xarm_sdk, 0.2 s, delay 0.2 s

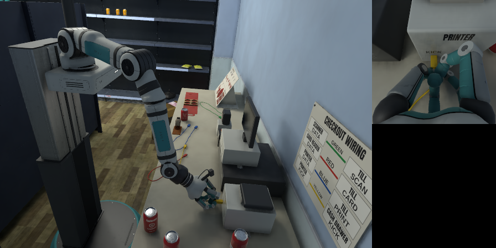R 701 -243 37, 80 0 -61, -49 -59 -64, 19, tips 0 17 120, 19 -10 106, 7 10 136, 14 -18 87, -9 -1 134. Base. Camera 604 -949 760, -6 88 -46, 99 10 5
arm.set_servo_cartesian([700.5, -243.2, 36.7, -133.2, -27.9, -66.4])
arm.set_gripper_position(101)
arm.move_thumb(0.0, 17.2, 120.2)
arm.move_index(18.9, -10.2, 106.0)
arm.move_middle(7.0, 9.8, 136.3)
arm.move_ring(14.0, -18.3, 87.2)
arm.move_little(-8.7, -1.0, 134.2)
base.move(0.0, 0.0, 0.0)

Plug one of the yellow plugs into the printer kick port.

arm.set_servo_cartesian([711.0, -242.6, 41.0, -132.8, -28.1, -66.3])
arm.set_gripper_position(23)
arm.move_thumb(0.0, 19.4, 117.9)
arm.move_index(18.9, -10.2, 105.4)
arm.move_middle(1.0, 0.7, 129.5)
arm.move_ring(12.6, -16.8, 92.6)
arm.move_little(-1.5, -1.0, 130.4)
base.move(0.1, 0.0, 0.0)
